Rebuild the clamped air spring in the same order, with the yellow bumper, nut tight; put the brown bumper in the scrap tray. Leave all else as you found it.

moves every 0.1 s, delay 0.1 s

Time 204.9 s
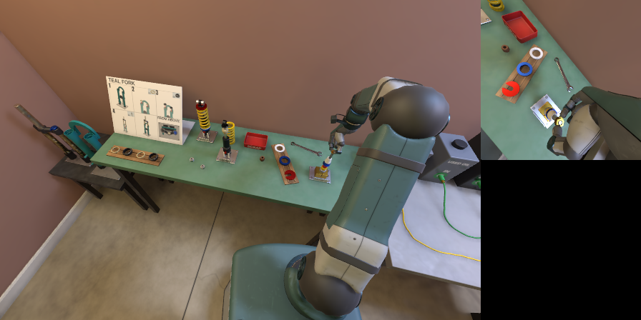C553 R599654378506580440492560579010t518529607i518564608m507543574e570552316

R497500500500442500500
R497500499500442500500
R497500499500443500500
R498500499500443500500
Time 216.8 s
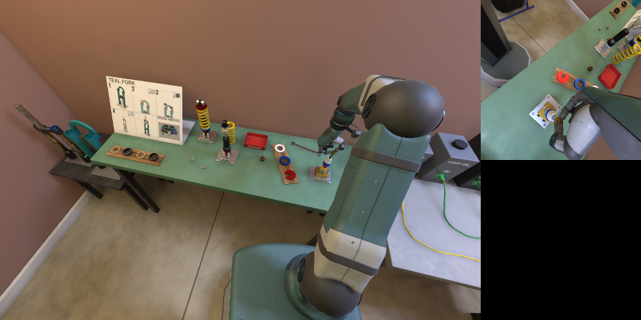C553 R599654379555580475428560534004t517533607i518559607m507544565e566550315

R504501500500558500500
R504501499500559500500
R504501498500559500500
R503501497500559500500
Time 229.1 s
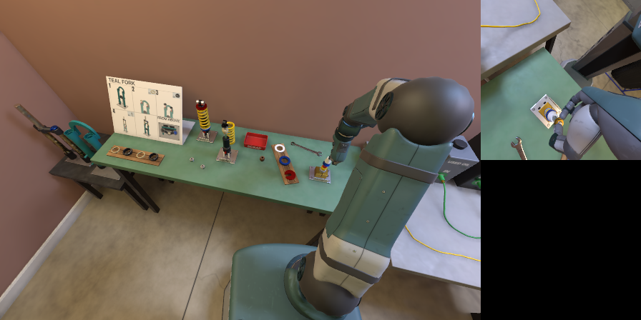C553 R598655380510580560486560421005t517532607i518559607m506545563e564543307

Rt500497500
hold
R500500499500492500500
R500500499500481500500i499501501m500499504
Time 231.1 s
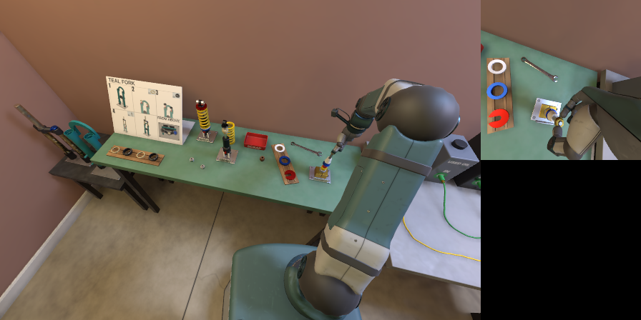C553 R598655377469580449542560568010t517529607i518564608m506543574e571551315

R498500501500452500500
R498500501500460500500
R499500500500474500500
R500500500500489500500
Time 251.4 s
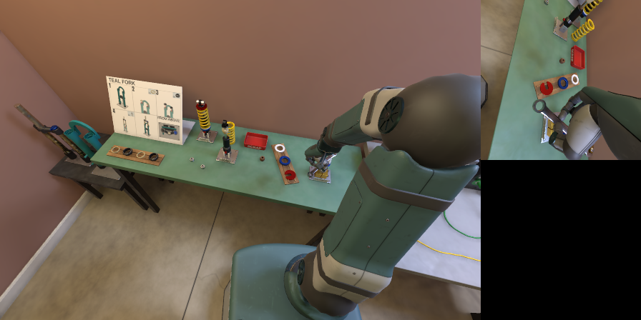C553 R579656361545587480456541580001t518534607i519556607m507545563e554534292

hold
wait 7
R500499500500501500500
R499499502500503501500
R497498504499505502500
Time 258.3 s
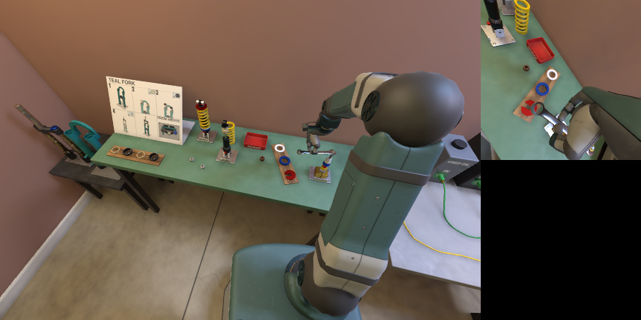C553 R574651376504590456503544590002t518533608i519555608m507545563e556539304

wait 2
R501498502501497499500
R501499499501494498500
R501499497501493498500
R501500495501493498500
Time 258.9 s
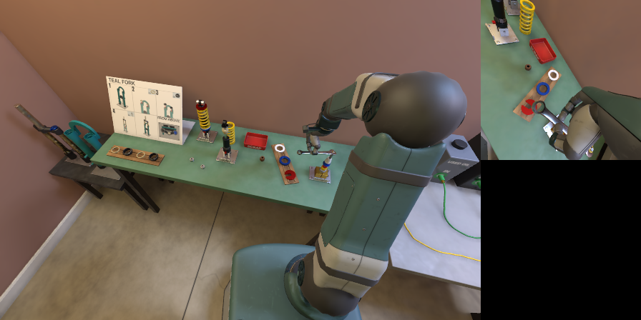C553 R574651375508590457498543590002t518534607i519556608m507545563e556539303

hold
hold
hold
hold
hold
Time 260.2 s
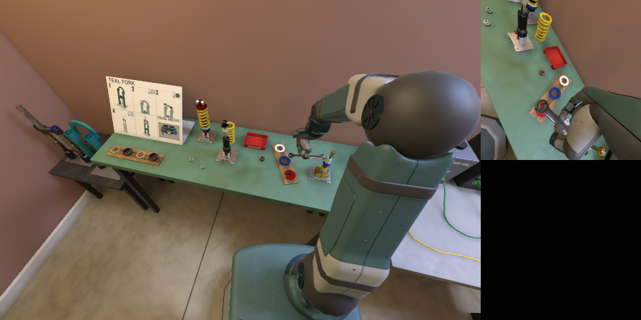C553 R562648368509590457494544590001t518534606i519556608m507545563e551535296

hold
hold
hold
R507499503501499499500
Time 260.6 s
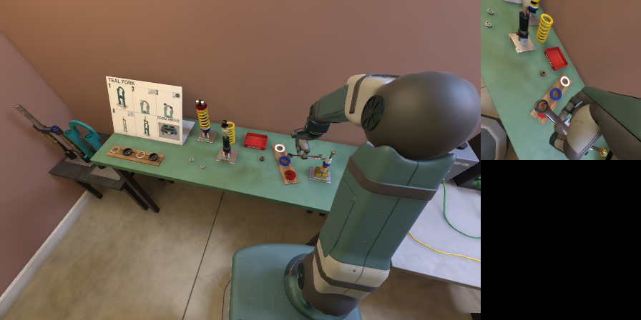C553 R562649368509590457494544590001t518534606i519556608m507545563e551535296

R515498505502499499500
R517498506502499498500
R515499505502498498500
R509499503
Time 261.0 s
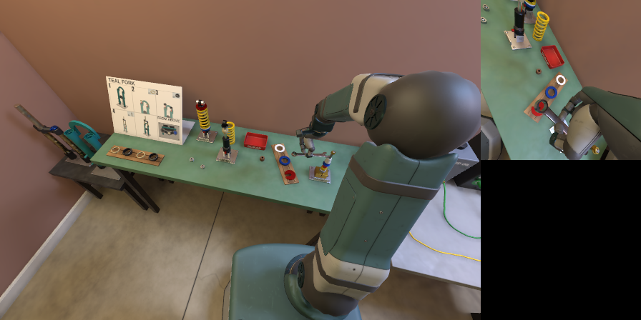C553 R568648371512591460493541591001t518534606i519556608m507545563e552535297

hold
hold
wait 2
R502500500
R503500500
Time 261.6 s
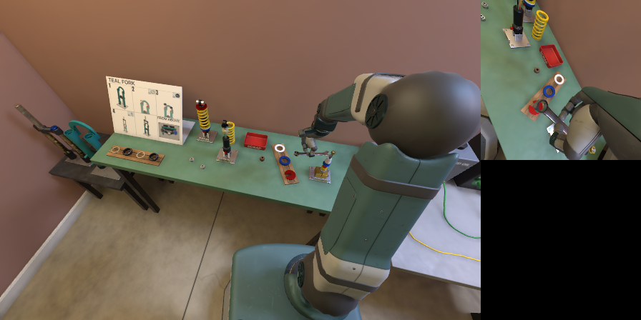C553 R569648371512591460492541591001t518534606i519556608m507545563e553536297

R503500501500501500500
R504499502
R504499502
R504500501
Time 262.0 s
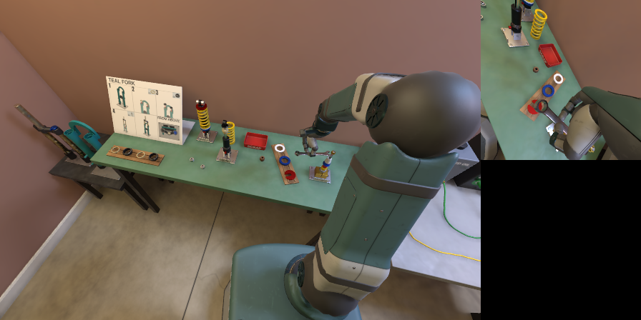C553 R570648372512591460493541591001t518534606i519556608m507545563e553536297

R503500501
R503500501501500500500
R503500501
R504500501
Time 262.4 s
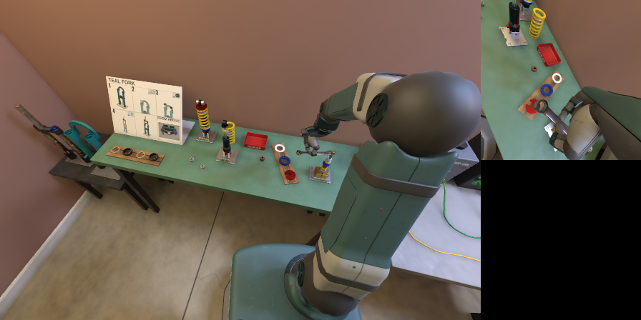C553 R571648372512591460493541591001t518534606i519556608m507545563e554536298

R504501501500500500500
R503501501
R503501502
R503501502
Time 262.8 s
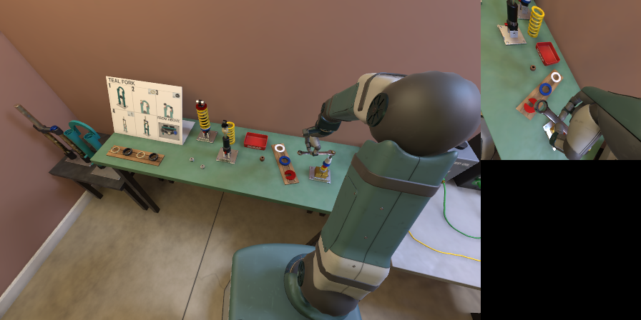C553 R573648373512591460494541591001t518534606i519556608m507545563e554536298

R504500501
R504500501
R503500501
R503500502501500500500
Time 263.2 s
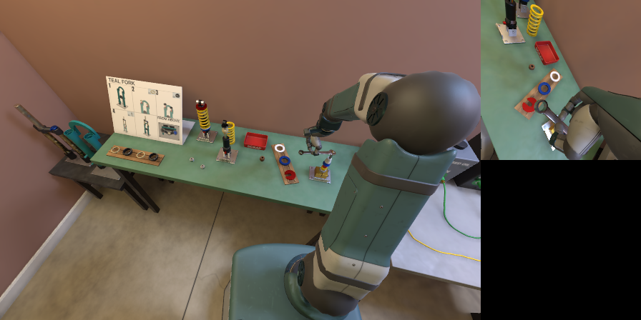C553 R574649373512591460494541591001t518534606i519556608m507545563e555537299

R503500501
R502500500500500500500
hold
hold
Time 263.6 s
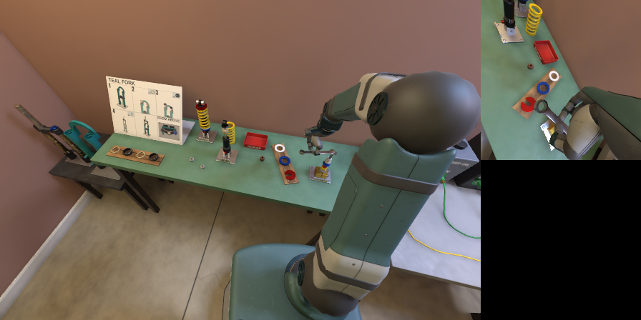C553 R575649374513591461494540591001t518534606i519556608m507545563e555537299

hold
hold
R500499503500504501500
R501498507499508502500
R501498508498509503500t502507496i501494497
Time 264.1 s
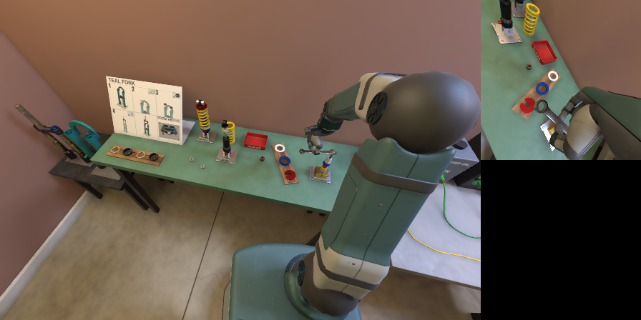C553 R575648375509591459498541591002t518534606i519556608m507545563e555538301

R501498508499508502500
R501498506500505501500
hold
hold
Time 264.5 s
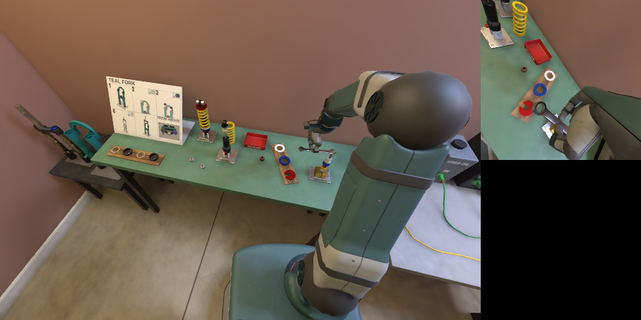C553 R574648376504590457504542590002t518533607i519555609m507545563e556538302

hold
hold
R501498505500501500500
R501498506500502500500
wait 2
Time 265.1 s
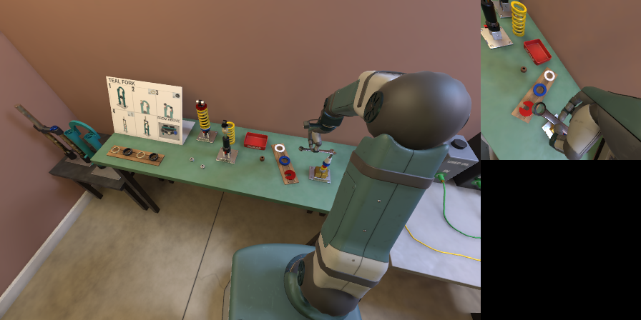C553 R574648377503590457505543590002t517533608i519555609m507545563e556539303

hold
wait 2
R501499502501497499500
R501500498501493498500
R501501496502491497500
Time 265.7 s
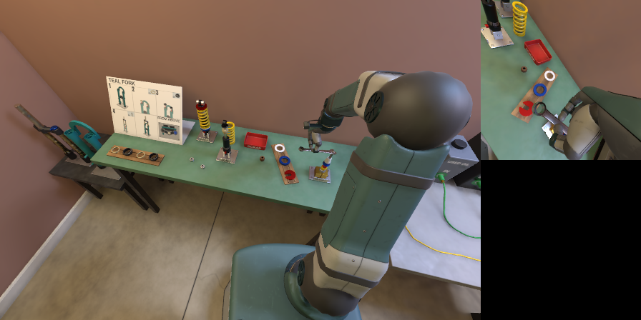C553 R575648376506591458502542591002t518533607i519555609m507545563e556538301

R501501494502492497500
R501501495501495499500
hold
hold
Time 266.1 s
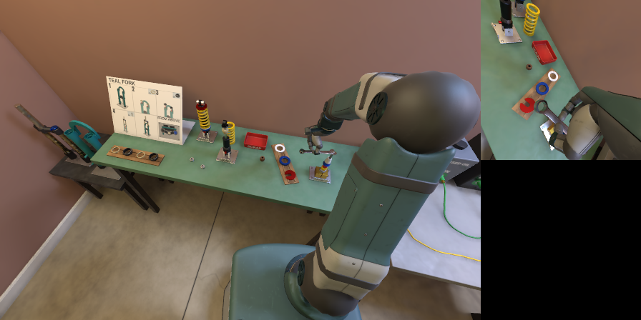C553 R575649374512591460495540591002t518534607i519556608m507545563e555537300

hold
R500500500500500500500
R500500500
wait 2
R495499497
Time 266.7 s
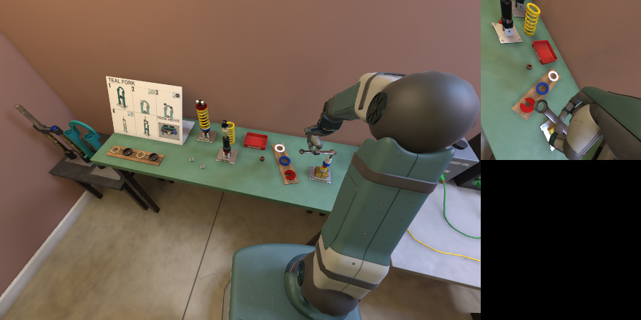C553 R575649374512591460495540591002t518534607i519556608m507545563e555537300

R488498494499500501500
R482496491
R479494490499500501500
R478494490
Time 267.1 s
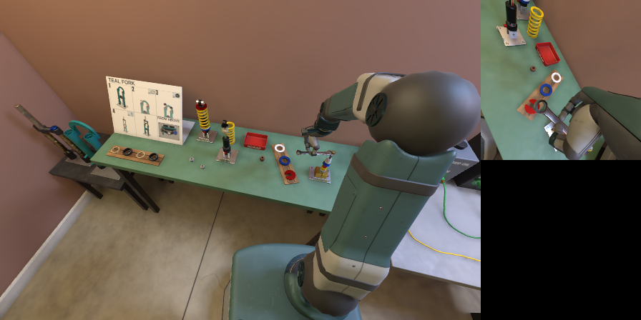C553 R569648371511591460495541591002t519534607i519556608m507545563e553535296

R480495492499500501500
R488498495
R496499498
hold
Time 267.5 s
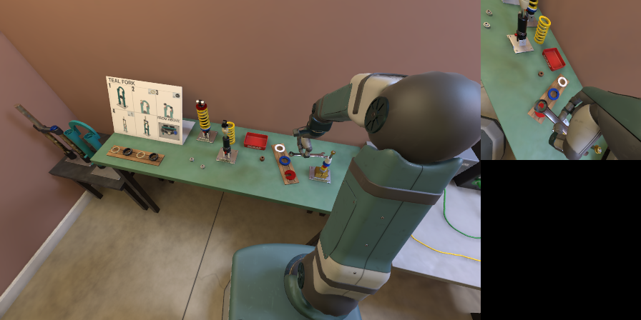C553 R563646369509591459494542591002t519534607i519556608m507545563e551534294

hold
hold
R504500504500510502500
R509500508499521504500
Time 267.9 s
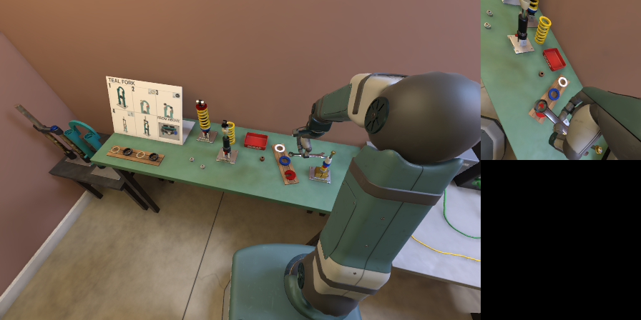C553 R563646369506591458499542591002t519534607i519556608m507545563e551534295

R515499512498533506500
R519500514498541507500t500507496
R521500515498545508500
R521500515498547507500
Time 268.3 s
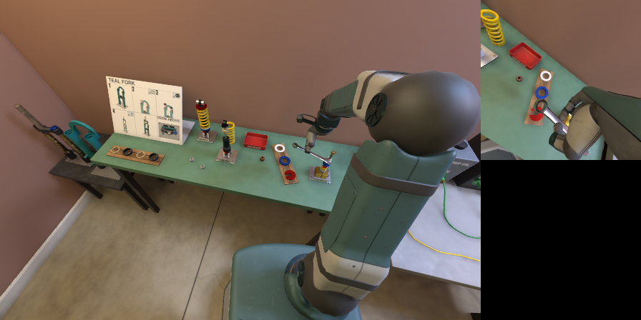C553 R569646375473588461543547577002t518534607i519556608m507545563e555537300

R521500515498547507500
R521501514497547506500
R520501514497548506500
R519500514497548505500
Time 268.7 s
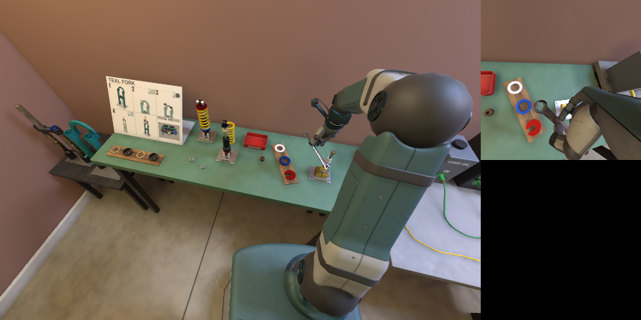C553 R576646382445583488578556530002t518534607i519556608m507545563e559540305

R519500514497547504500
R518500514497547504500
R518500515496548503500
R517500515496548503500
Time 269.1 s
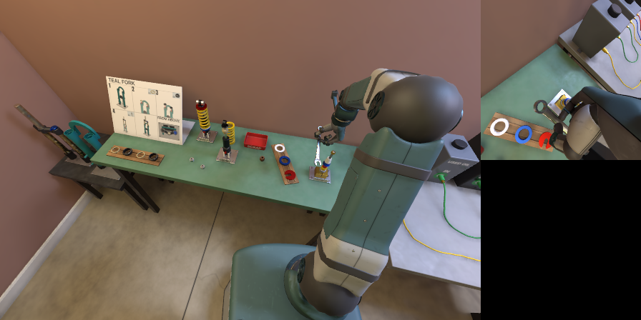C553 R584646390445580524574560471002t518534607i519556608m507545563e563544309

R516499516496548502500
R515499517495547501500
R515500518494547500500
R516502519494547499500
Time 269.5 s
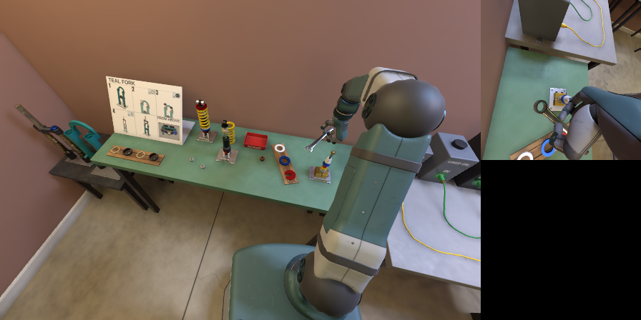C553 R592646398471582549535557425002t518534607i519556608m507545563e565550316

R521511520496539499500
R526521521497529499500
R531531520498518499500
R532537520500509500500
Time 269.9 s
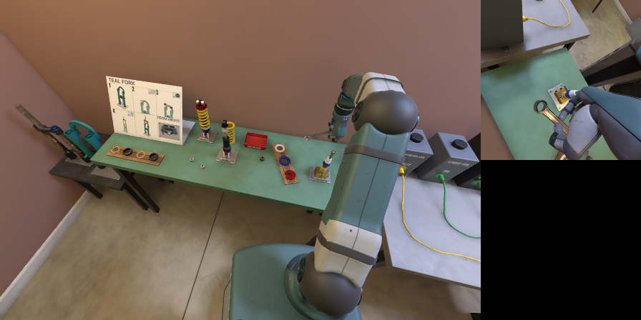C553 R604654407496585552498552415002t518534607i519556608m507545563e571564327

R533539519501504500500
R533540519501503500500
R533540519501504500500
R531539518501503500500
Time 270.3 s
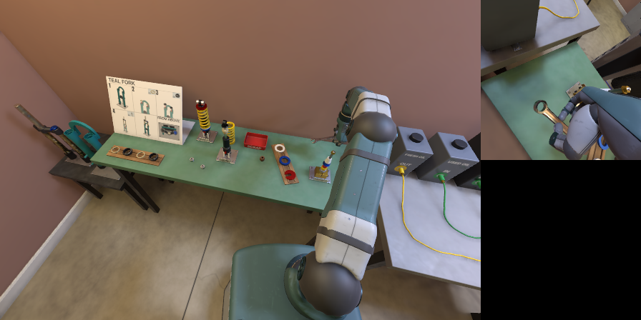C553 R618672415500585552493552415002t518534607i519556608m507545563e580586336

R522537513501502499500
R513535507
R505527503
R501521501
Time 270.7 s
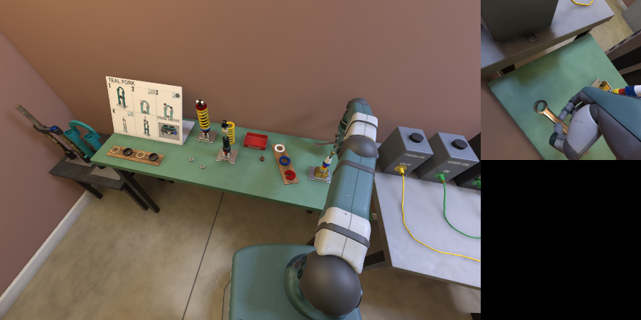C553 R625686418501585552491552415002t518534607i519556608m507545563e584607338

R500517501
R500516500
R500515500
R500514500500500500500
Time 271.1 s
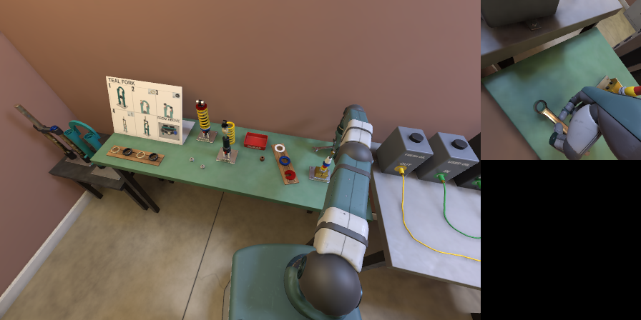C553 R625694419501585553491553415002t518534607i519556608m507545563e584613339

R500508500
hold
hold
Rt500505497i500496499
Rt500502499i500499500
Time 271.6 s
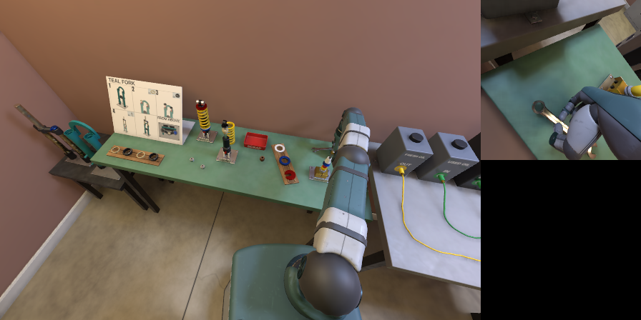C553 R625696419501585553491552415002t518534607i519555607m507545563e584615339

Rt500499500i500501500
Rt500496501i500503500
Rt500494501i499506500
Rt499492499i498514500m500499505
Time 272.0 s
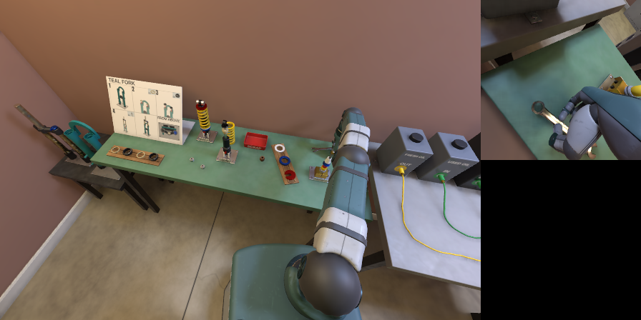C553 R625696419501585553491553415005t518531608i519556607m507545563e584615339

Rt499496499i498515501m500499506
Ri498514501m500500506
Ri498511501m500500506
Ri499509502m500500505
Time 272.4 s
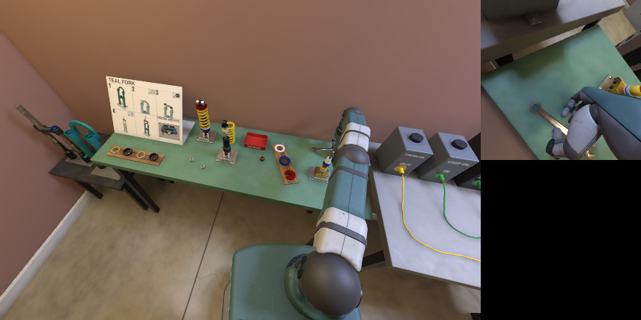C553 R625695419501585553491552415015t517526607i517567606m507544569e584615339

R501503500
R501498500m500500502
R501491500i499506503
R500484499i499502502
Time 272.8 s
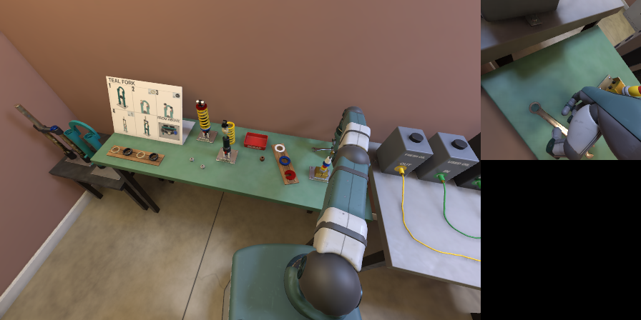C553 R625694418501585552491552415018t517526607i517573608m507544574e584613339

R499480496i500495500
R498485492i501493499
R498493490500501500500
R499498493
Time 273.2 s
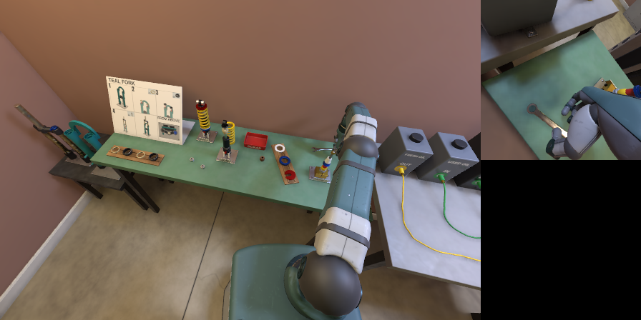C553 R624687416501585553491553415016t517526607i517569608m507544574e584600338

hold
hold
hold
Rt500499503i499503506
Rt501488513i498515515
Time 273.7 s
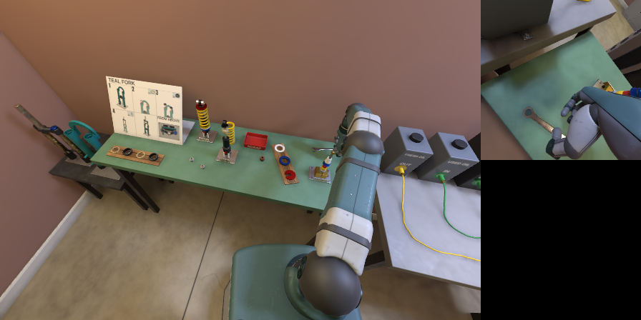C553 R624687415501585553491553415015t517526607i517568608m507544574e584599337

Rt500474517i498529516
Rt498468512i499531508
Rt499475503i501520500
Rt499488499i501508498
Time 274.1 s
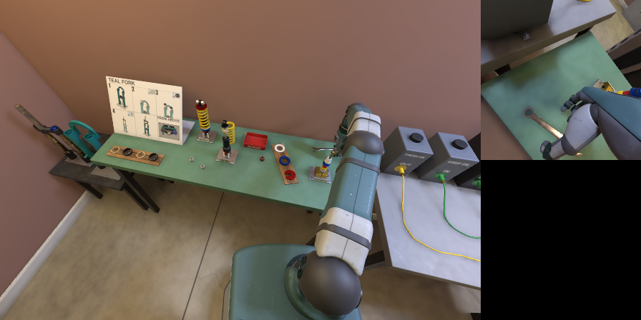C553 R624687415501585553491553415061t516497625i515601625m507544574e584599337

Rt499494498
Rt499497499
hold
hold
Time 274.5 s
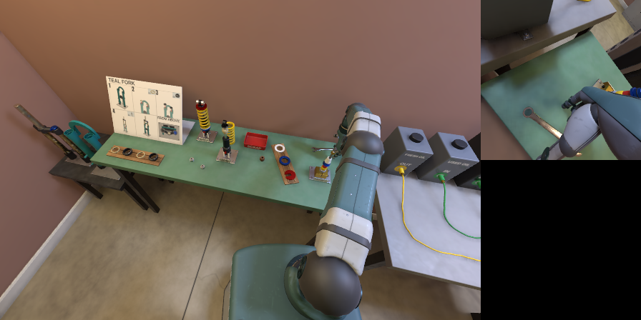C553 R624687415501585553491553415070t515488623i515601625m507544574e584599337

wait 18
R492499498502490500500t500513501i500494500
R483497496505479499500t500518501i500489500
R473494494508469498500t500516501i500489500
R467493493509461497500t500514500i500489499
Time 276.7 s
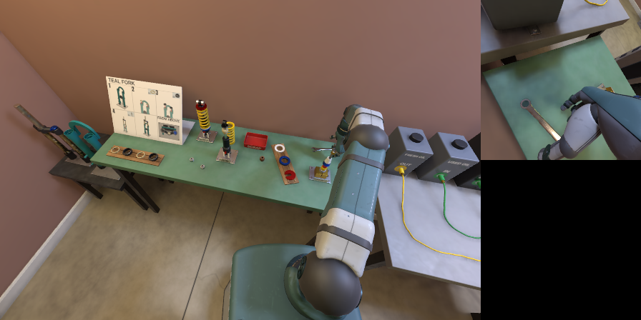C553 R617686414487581557515558420049t515504624i516591625m507544574e581586335

R464493493509456495500t500513500i500488500
R463494493508454494500t500511500i500487500
R462493494508454492500t500503500i500496500
R462493495507454491500t500501500i500496500
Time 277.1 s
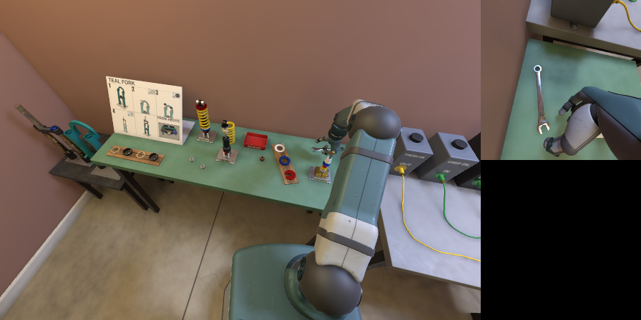C553 R600683411458577548564563456030t515516624i516578625m507544574e574571331

R461493495506454490500t500499500
R461493496506455489500t500504500i500494500m500500499
R461492496507455487500t500501500i500499500m499500500
R460493496506455486500t500506499i500495499m500500499
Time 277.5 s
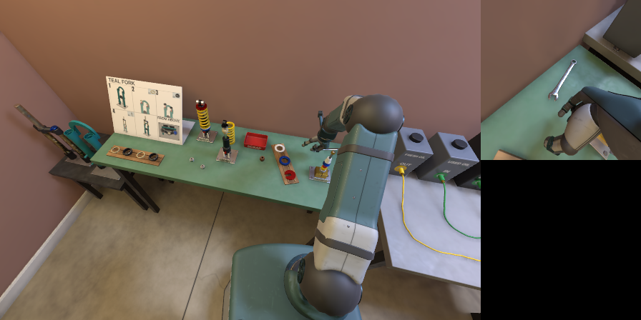C553 R583680408447582523585551514027t515517624i516574625m506544574e566562328

R460496496506456485500t500501500i500502500m500500501
R459499496506456484500
R458501496506457483500t500498501
R458503495506457482500
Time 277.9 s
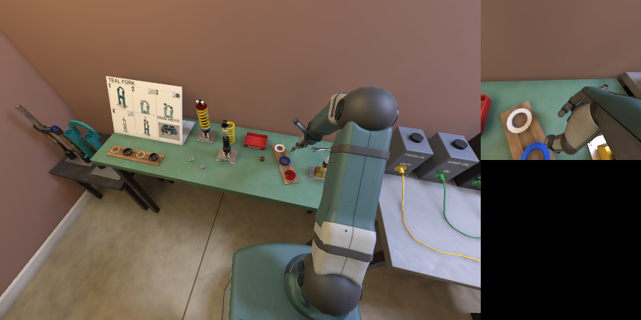C553 R567679405461592499566528570027t515518624i516576625m506544574e558558326

R458503495507457481500
R457503494507458481500
R457503493507458480500
R457504493508459479500
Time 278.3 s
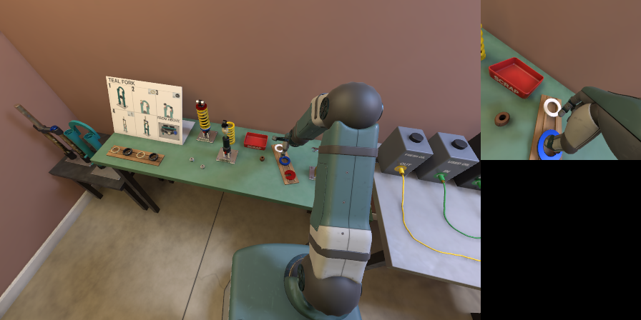C553 R551681403493600494515507599027t515518625i516576625m506544575e550555325

R457504492509459478500
R458505491510460478500
R460505490511462478500
R462505490511465479500
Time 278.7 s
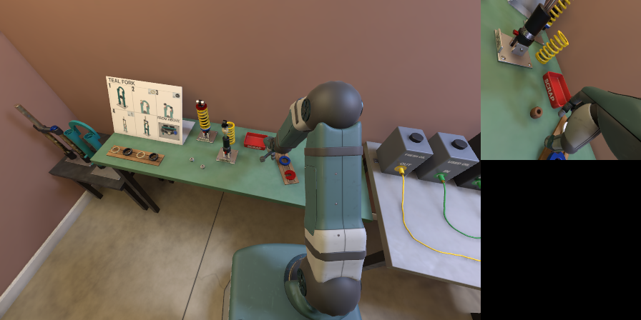C553 R535683400526596514458498591027t515518625i516576625m506544575e540555325

R470504492509473483500
R479503495506481488500
R489502498503490494500
R496501499
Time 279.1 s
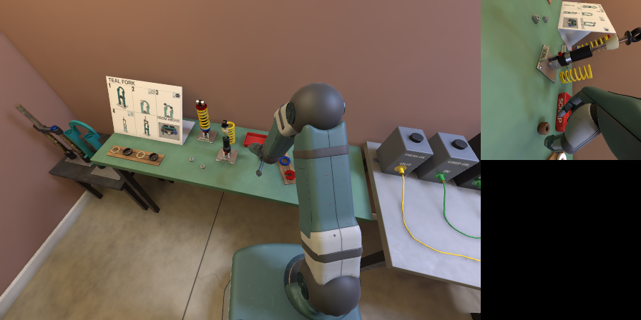C553 R526684399537587533433500574027t515518625i516576625m506544575e535556325

hold
hold
hold
R502506502500501500500
R505513504
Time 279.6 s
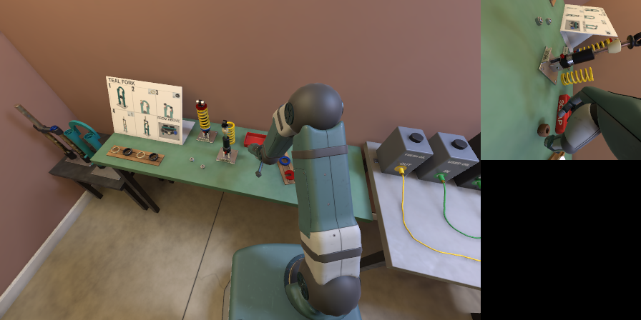C553 R526684399536587533433500574027t515518625i516576625m506544575e535557326

R506518506500501500500
R507518506500502500500
R506515505
R505511504
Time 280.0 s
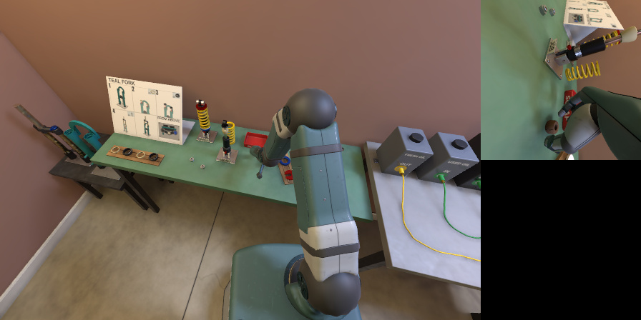C553 R529692401537587532434500575027t515518625i516576625m506544575e536563331

R503506502
hold
hold
Rt500506500i500495500
hold
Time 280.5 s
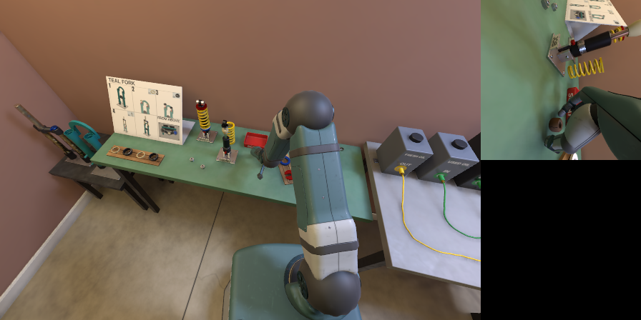C553 R529693402537587532434501575026t515519625i516575625m506544575e536564332

Rt500506500
Rt500505500i500496500
Rt500505500i500496500
Rt500505500i500496500
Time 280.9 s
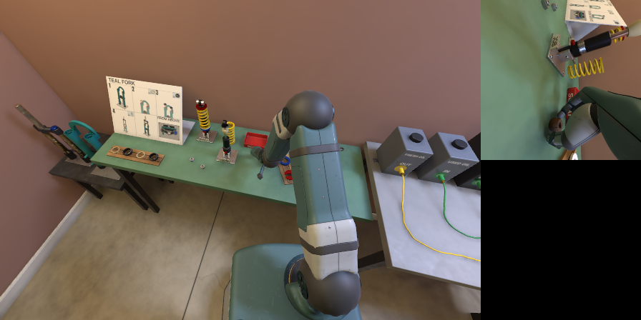C553 R529693402537587532434501575016t516526625i516569625m506544575e536564332

Rt500505500i500496500
Rt499505500i499496500
Rt500505500i500495500
Rt500503499i500497499m500500499
